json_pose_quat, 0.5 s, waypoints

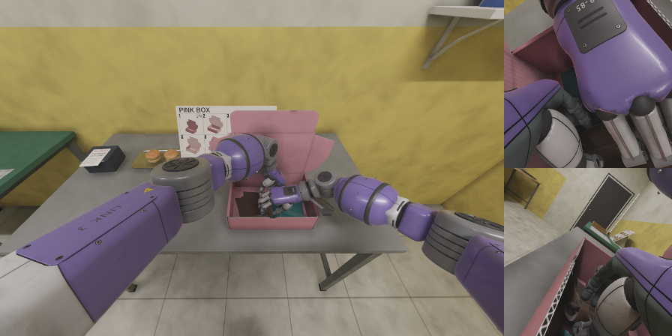R 462 -62 35, 0 41 -91, -1 91 41, 29, tips 15 25 124, 21 69 125, 4 69 125, -13 69 121. L 543 -60 35, -7 39 -92, -17 90 39, 29, tips 15 -25 124, 21 -69 125, 4 -69 126, -13 -69 122. Base. Head 0 45. Camera 138 0 581, 71 0 -71, 0 -100 0
{"right": {"position": [0.462, -0.062, 0.035], "rotation": [0.001, 0.006, -0.977, -0.211], "gripper": 0.029, "thumb": [0.015, 0.025, 0.124], "index": [0.021, 0.069, 0.125], "middle": [0.004, 0.069, 0.125], "ring": [-0.013, 0.069, 0.121]}, "left": {"position": [0.543, -0.060, 0.035], "rotation": [0.019, 0.092, -0.975, -0.200], "gripper": 0.029, "thumb": [0.015, -0.025, 0.124], "index": [0.021, -0.069, 0.125], "middle": [0.004, -0.069, 0.126], "ring": [-0.013, -0.069, 0.122]}, "base": [0.000, 0.000, 0.000], "head": [-0.002, 0.784]}

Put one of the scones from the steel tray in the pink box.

{"right": {"position": [0.462, -0.089, 0.080], "rotation": [0.001, 0.005, -0.988, -0.156], "gripper": 0.030, "thumb": [0.015, 0.025, 0.125], "index": [0.021, 0.070, 0.126], "ring": [-0.013, 0.070, 0.121]}, "left": {"position": [0.543, -0.088, 0.079], "rotation": [0.015, 0.092, -0.985, -0.146], "gripper": 0.030, "thumb": [0.014, -0.024, 0.124], "index": [0.021, -0.070, 0.125], "ring": [-0.013, -0.070, 0.122]}, "head": [-0.019, 0.788]}
